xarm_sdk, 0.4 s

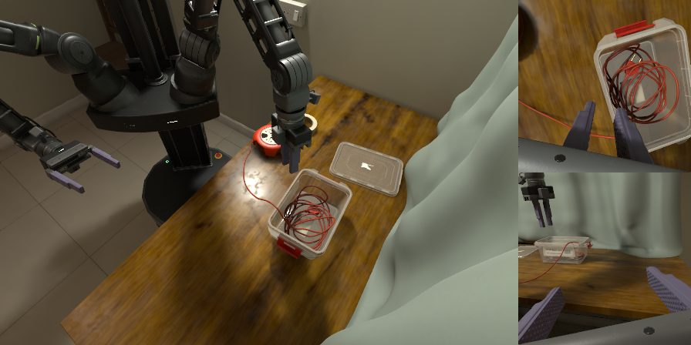R 410 -127 158, 57 81 -12, 81 -54 23, 110. L 479 416 193, 12 6 -99, 94 33 14, 27. Camera 895 267 742, -59 9 -80, 15 99 0
right.set_servo_cartesian([409.9, -126.9, 157.7, 117.2, -74.9, 118.5])
right.set_gripper_position(850)
left.set_servo_cartesian([479.1, 415.6, 193.5, 172.1, -1.1, 109.3])
left.set_gripper_position(208)

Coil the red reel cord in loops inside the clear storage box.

right.set_servo_cartesian([409.7, -127.2, 157.7, 117.3, -74.8, 118.4])
left.set_servo_cartesian([485.4, 453.4, 175.2, 176.1, -5.0, 101.3])
left.set_gripper_position(262)
